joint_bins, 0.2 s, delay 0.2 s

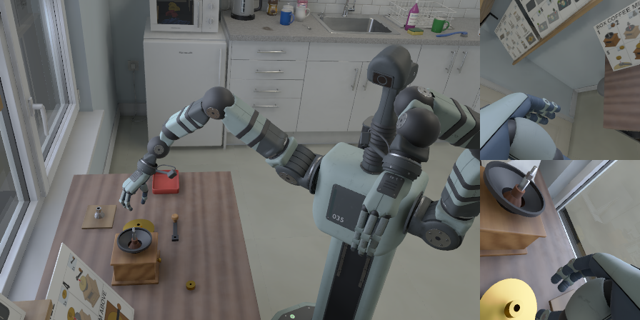R joints 149 39 -70 94 -46 -8 -34, 331 -630 117, -1 -1 -100, 96 -29 -1, 34, tips 12 16 104, 20 63 105, 5 63 104, -9 34 52. L joints 170 9 51 74 75 -48 -33, 452 110 505, 0 0 -100, -100 0 0, 81, tips 13 10 103, 18 -89 104, 3 -89 105, -11 -90 102. Torso joints 646. Base. Camera 1088 230 1023, -71 -45 -54, -57 82 7

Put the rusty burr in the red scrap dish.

130 106 136 135 132 123 143 107 128 128 128 128 128 128 128 128 128 128 128 128 128 128 128 128 128 128 128 255 128 128 128 128 128 128 128 128 128 128 128 128 128 128 128 128
